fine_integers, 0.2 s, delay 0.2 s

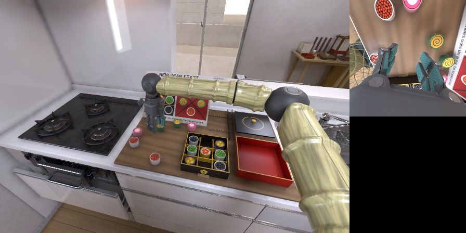R 714 178 132, -1 -1 -100, 87 -49 0, 58. Base. Camera 136 10 653, 78 10 -61, 13 -99 0
71435,17821,13169,27107,15849,-140,5764,0,0,0

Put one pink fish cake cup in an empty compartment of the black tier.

74434,27266,11907,28529,13173,-19,5765,0,0,4
